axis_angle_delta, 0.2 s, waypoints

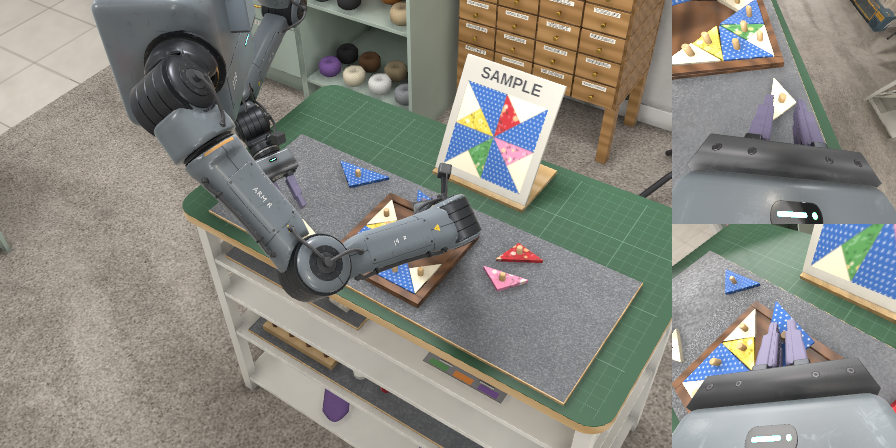R 431 -4 92, -17 82 -55, 98 20 0, 11. L 133 18 71, 46 -68 -57, -83 -56 0, 30. Base. Camera 420 -1189 1217, -12 70 -70, 99 7 -9

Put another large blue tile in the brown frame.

right position: -2.1 1.1 -0.5; rotation: -0.03 0.05 1.00 9.5; gripper: 0.0
left position: 0.0 0.0 0.0
base: 0.0 0.0 0.0
